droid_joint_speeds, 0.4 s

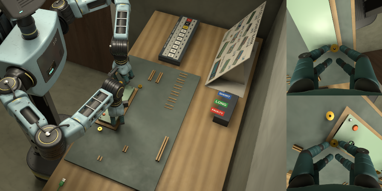R joints 90 40 -93 112 -91 87 136, 424 -112 62, 0 0 -100, -43 90 0, 23, tips 17 -20 130, 19 19 131, -19 9 128, -19 -10 128. L joints 104 41 -108 121 -85 78 -124, 384 112 61, 0 1 -100, -93 37 1, 25, tips 19 20 131, 19 -21 131, -19 -13 129, -19 12 129. Torso joints 634. Base. Camera 716 -782 1199, -15 58 -80, 97 25 0

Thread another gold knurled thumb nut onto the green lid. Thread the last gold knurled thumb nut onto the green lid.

[0.05, 0.00, 0.05, 0.01, 0.07, 0.06, -0.01, 0.77, 0.003, 0.000, 0.001, 0.000, 0.003, -0.001, 0.000, 0.026, 0.006, 0.000, -0.025, 0.007, 0.06, 0.02, 0.06, 0.01, 0.09, 0.07, -0.02, 0.77, 0.000, -0.003, 0.000, 0.000, 0.002, 0.000, 0.000, -0.007, 0.001, 0.000, 0.007, 0.001, 0.000, 0.000, 0.000, 0.000]
